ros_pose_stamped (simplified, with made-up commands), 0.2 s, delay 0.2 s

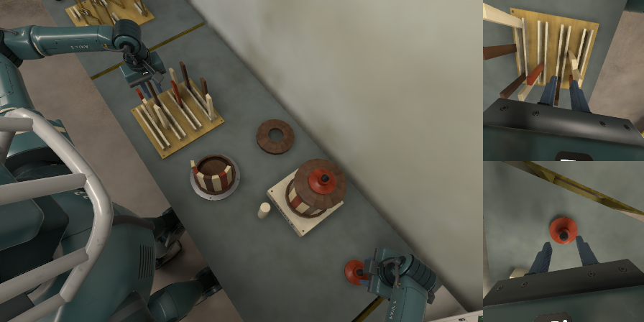R 548 -392 74, 0 0 -100, -84 -54 0, 47. L 345 407 178, 1 -1 -100, -100 8 -1, 26. Base. Camera 256 -169 871, 24 30 -93, 81 -58 2
right_pose: {position: {x: 0.5482, y: -0.3920, z: 0.0737}, orientation: {x: -0.878, y: 0.478, z: 0.002, w: 0.001}}
right_gripper: {position: 0.0471}
left_pose: {position: {x: 0.3449, y: 0.4073, z: 0.1780}, orientation: {x: 0.677, y: -0.736, z: 0.005, w: 0.001}}
left_gripper: {position: 0.0264}
base: {forward: 0.0000, left: 0.0000, turn_left: 0.000}

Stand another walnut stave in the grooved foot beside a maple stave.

right_pose: {position: {x: 0.5483, y: -0.3921, z: 0.0737}, orientation: {x: -0.878, y: 0.478, z: 0.002, w: 0.001}}
left_pose: {position: {x: 0.3530, y: 0.4757, z: 0.1714}, orientation: {x: 0.707, y: -0.707, z: 0.004, w: -0.002}}
